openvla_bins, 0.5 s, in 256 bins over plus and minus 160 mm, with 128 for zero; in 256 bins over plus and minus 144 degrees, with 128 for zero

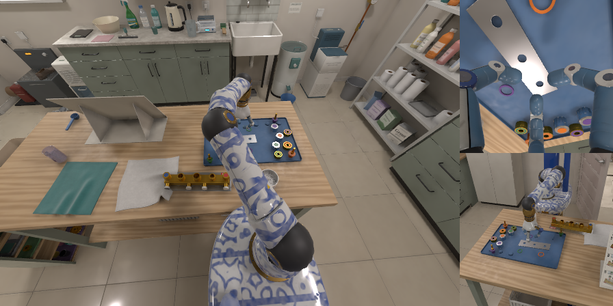R 53 -137 872, 0 59 80, 80 -48 36, 33, tips 0 -28 132, 20 12 130, -20 12 130. Base. Head -4 54. Camera 1588, 0 -59 -81

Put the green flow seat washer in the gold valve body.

172 110 169 128 126 126 76 128 128 128 128 128 128 128 128 128 128 128 128 128 128
